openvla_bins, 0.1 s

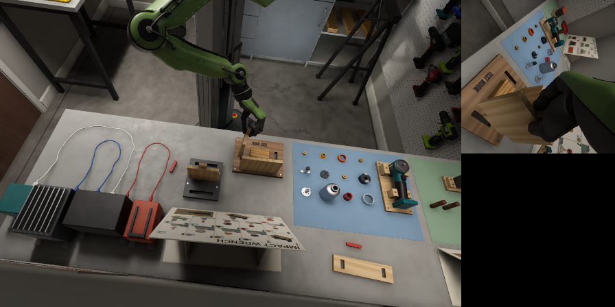R 68 -81 906, -25 81 53, 96 27 4, 7, tips 16 34 124, 24 56 126, 6 55 125, -10 38 61. Base. Camera 940, 7 -47 -88

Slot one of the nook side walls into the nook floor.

126 131 134 131 126 122 0 128 128 128 128 128 128 128 128 128 128 128 128 128 128 128
